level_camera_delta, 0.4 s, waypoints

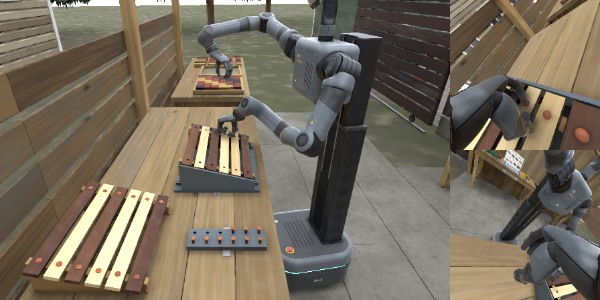R -13 410 1681, 0 100 -1, 87 0 -50, 43, tips 17 17 124, 26 77 125, 6 76 125, -15 77 121. L -5 629 1345, -18 98 -3, 82 13 -55, 8, tips 18 -28 107, 25 -62 105, 6 -44 74, -13 -40 66. Base. Camera 702, 0 47 88, 100 1 0

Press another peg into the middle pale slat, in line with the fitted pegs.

R498501500500502500501t500500500i500500500m500499500r500500500 L502506498498500498504t500500500i501493508m500500499r500500499 B500500500
